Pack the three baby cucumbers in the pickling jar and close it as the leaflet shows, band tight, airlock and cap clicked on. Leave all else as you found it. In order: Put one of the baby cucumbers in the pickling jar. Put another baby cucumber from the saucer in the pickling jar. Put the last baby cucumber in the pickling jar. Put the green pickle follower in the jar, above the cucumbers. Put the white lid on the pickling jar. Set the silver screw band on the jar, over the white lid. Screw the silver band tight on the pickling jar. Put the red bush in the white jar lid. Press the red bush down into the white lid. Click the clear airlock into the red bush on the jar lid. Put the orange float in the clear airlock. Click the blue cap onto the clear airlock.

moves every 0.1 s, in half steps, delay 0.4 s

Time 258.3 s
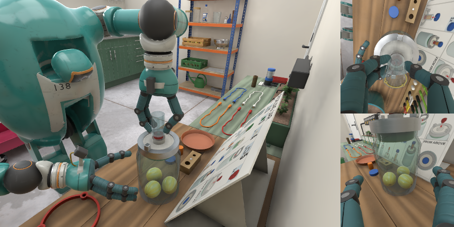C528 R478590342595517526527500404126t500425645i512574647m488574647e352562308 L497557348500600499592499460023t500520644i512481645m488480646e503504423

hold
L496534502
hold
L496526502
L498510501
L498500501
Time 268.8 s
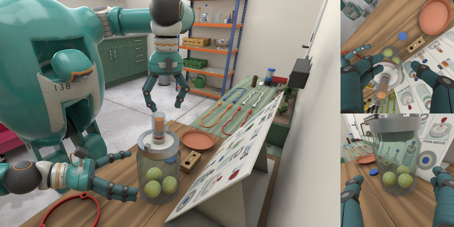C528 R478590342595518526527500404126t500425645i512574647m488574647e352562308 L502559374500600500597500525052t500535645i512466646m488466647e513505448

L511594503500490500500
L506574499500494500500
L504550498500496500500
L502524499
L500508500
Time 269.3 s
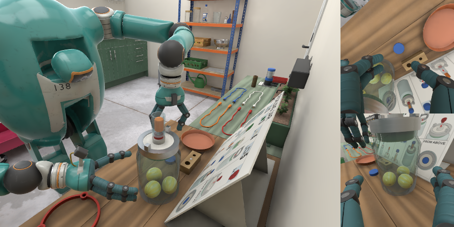C528 R478590342595518526527500404126t500425645i512574647m488574647e352562308 L505583379500600500594500534052t500535645i512466646m488466647e513519453

hold
hold
L500522500
L501542502
L501556502
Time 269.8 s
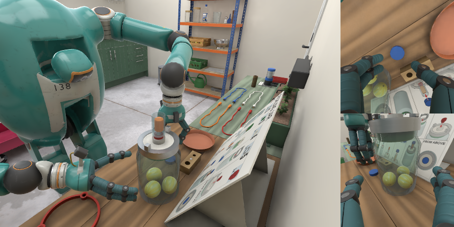C528 R478590342595517526527500404126t500425645i512574647m488574647e352562308 L506592379500600500593500536052t500535645i512466646m488466647e512522452

L501554502t500496500i500504500m500504500
L499550503t500488500i500512500m500512500
L500538500
L500520500t500497500i500502500m500503500
L500506500t500501500i500502500m500501500
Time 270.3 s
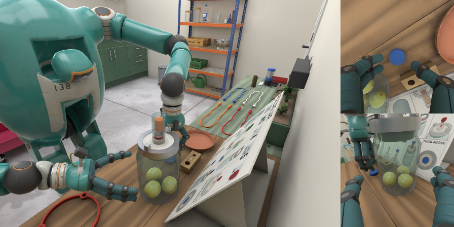C528 R478590342595518526527500404126t500425645i512574647m488574647e352562308 L506604379499600500593500536049t500533645i512467646m488467647e511528452

L500504500t500497500m500503500
Lt500492499i500506499m500507499
Lt500488497i500508498m500509498
Lt500488497i500508498m500510498
Li500508498m500510497
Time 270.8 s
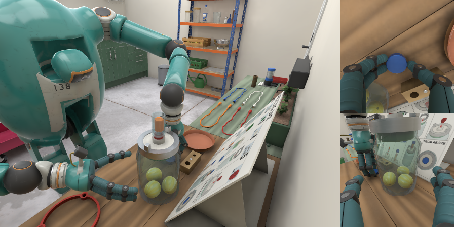C528 R478590342595518526527500404126t500425645i512574647m488574647e352562308 L506608379500600500593500536036t500527645i512475646m488473647e510531451

Li500508498
L500496500
L499476503
L497450504
L493422504
L487406502
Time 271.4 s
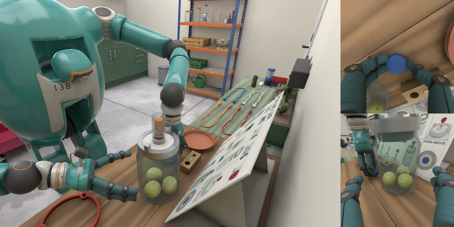C528 R478590342595518526527500404126t500425645i512574647m488574647e352562308 L506608379500600500593500536033t500525645i512476646m488474647e510531451

L486396498
L484394495e510440497
L485394488
L485396483
L485398474
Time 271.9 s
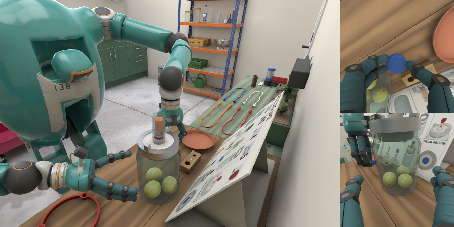C528 R478590342595517526527500404126t500425645i512574647m488574647e352562308 L504590380500600500593500536033t500525645i512476646m488474647e513520454

L485402467
L489404456
L488410446
L492420432
L496432423
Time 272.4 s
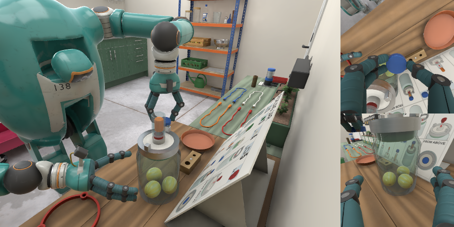C528 R478590342595517526527500404126t500425645i512574647m488574647e352562308 L499559374500600500593500536033t500525645i512476646m488474647e513506448

L501448414
L506468411
L507486427
L509498448499498498500
L507502474
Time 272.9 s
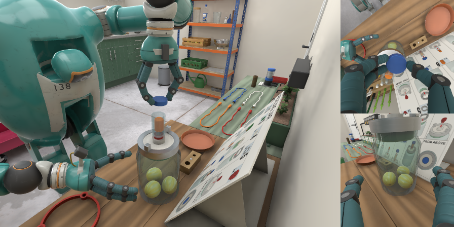C528 R478590342595518526527500404126t500425645i512574647m488574647e352562308 L497540358499600500593501536033t500525645i512476646m488474647e506495429

hold
hold
hold
L500500500
hold
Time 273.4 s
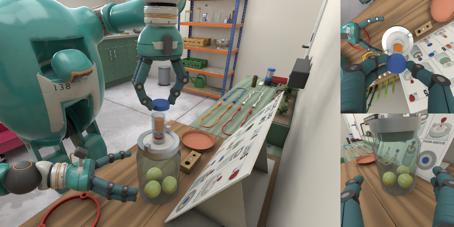C528 R478590342595518526527500404126t500425645i512574647m488574647e352562308 L499537344500600500593500537033t500525645i512476646m488474647e498493417

L497508511
L491516522
L492520524
L495522516
L497524508
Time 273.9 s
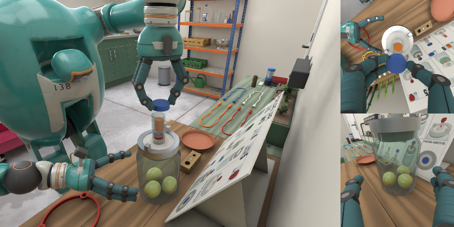C528 R478590342595517526527500404126t500425645i512574647m488574647e352562308 L498538346500600500593500537033t500525645i512476646m488474647e499493419

L499524503
L502522499
L500520500
L500514500
hold
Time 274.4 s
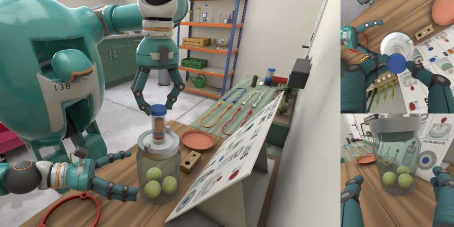C528 R478590342595518526527500404126t500425645i512574647m488574647e352562308 L497544349500600500593500537033t500525645i512476646m488474647e502497423

hold
L500508500t500484495i500510498m500513497
L500514500t500470487i500521493m500524492
L500518500t500458475i500532486m500535485
L499522498t500457473i500533485m500536483
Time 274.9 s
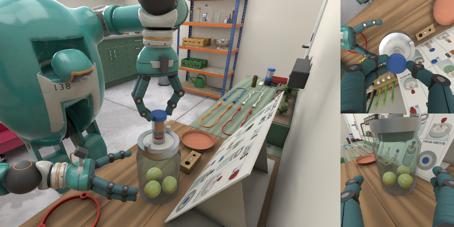C528 R478590342595517526527500404126t500425645i512574647m488574647e352562308 L497546349500600500593500537033t500525646i512476646m488474647e503498423

L499526498i500534485m500537483
L499530498t500459475i500534485m500536484
hold
hold
hold
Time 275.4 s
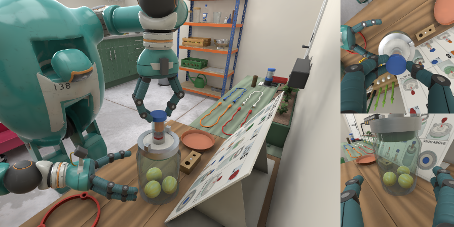C528 R478590342595518526527500404126t500425645i512574647m488574647e352562308 L497548349500600499593500537030t500523644i512477646m488475646e503499423

hold
L500514496
L500502496
L500498496
L499494498
L499494498
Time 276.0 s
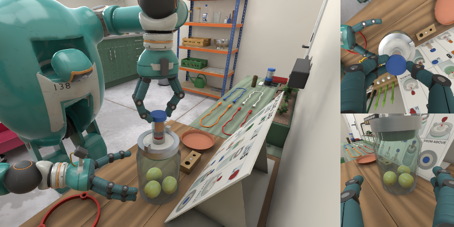C528 R477590342595518526527500404126t500425645i512574647m488574647e352562308 L497548349500600499593501537030t500523644i512478645m488475646e503499423

hold
hold
L500496500
R498498501 Lt500467484i500527489m500529489
R495480498 L500498500t500488496i500510497m500510497
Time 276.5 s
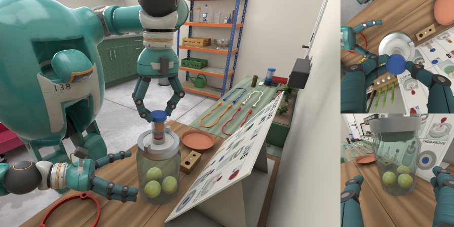C528 R478590342595517526527500404126t500425645i512574647m488574647e352562308 L497547348500600500593500537030t500523644i512477646m488475646e503498422

R489458492 L500500500t500501500i500499500m500499500
R484434486 L500502500t500502500i500498500m500498500
R481416485 Lt500502500i500497500m500497500
R480408483 Lt500503500i500496500m500496500
R477406482 L500498500i500496500
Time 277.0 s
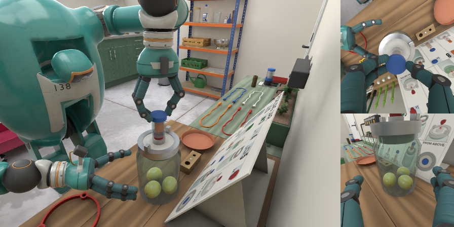C528 R477587342595517526527500404126t500425645i512574647m488574647e352557304 L497547349500600500593500537032t500524644i512477646m488474647e503498423

R478404484 L499476503t500509500i500491500m500493500
R480402483 L501450511t500508501
R480402483 L504438538
R478404484e478398491 L507442566
R479408486e477400498 L510456589
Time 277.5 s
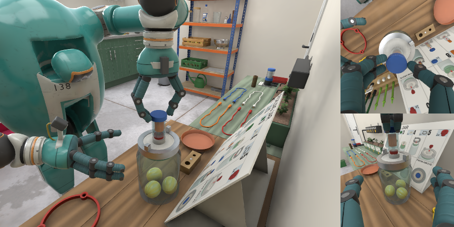C528 R472563338595518526527500404126t500425645i512574647m488574647e350531291 L497546349500600500593500537041t500529645i512472646m488470647e503497423

R482414487e476410506 L510470603e534470597
R487434489e480436508 L511482605e528472603
R491452491 L510482598
R495478496 L506490578
R499494498 L506494555
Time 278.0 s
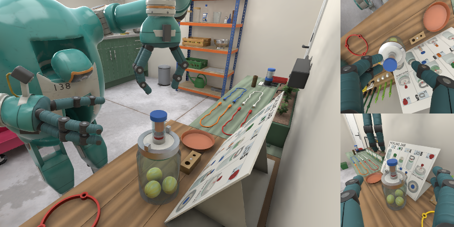C528 R465535333595518526527500404126t500425645i512574647m488574647e344504289 L499532367500600500593500537054t500536646i512465646m488465647e509489440

L503496528
hold
hold
hold
hold
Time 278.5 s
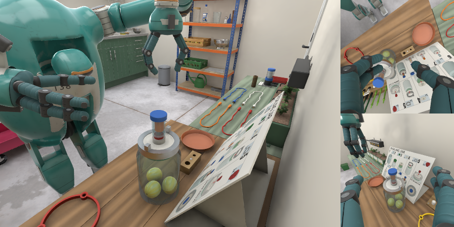C528 R464529332595518527527500404126t500425645i512574647m488574647e341499291 L501529385500600500593500537054t500536646i512465646m488465647e513487458

hold
hold
hold
hold
hold
